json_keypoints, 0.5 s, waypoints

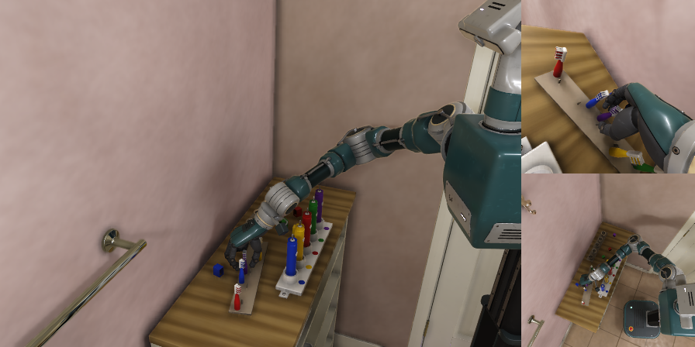R 555 -196 900, 0 0 -100, 98 17 0, 26, tips 15 27 124, 23 68 125, 6 68 125, -10 40 66, -21 39 60. Base. Camera 489 792 1703, 2 -89 -46, -100 -3 1
{"arm": {"points": [555.2, -196.8, 1019.7, 532.2, -200.4, 899.7, 577.8, -192.3, 899.7], "thumb": [15.0, 26.5, 124.2], "index": [23.5, 67.7, 125.1], "middle": [6.5, 68.0, 124.9], "ring": [-10.0, 40.1, 66.2], "little": [-21.3, 39.0, 59.7]}, "base": [0.0, 0.0, 0.000]}

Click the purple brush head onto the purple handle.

{"arm": {"points": [555.4, -196.9, 1019.9, 538.7, -199.5, 899.9, 571.6, -193.7, 899.9], "thumb": [15.1, 32.9, 124.2], "index": [23.5, 60.2, 125.1], "middle": [6.5, 60.4, 124.9], "ring": [-10.1, 40.4, 66.7], "little": [-20.5, 39.1, 59.7]}, "base": [0.0, -0.1, 0.000]}
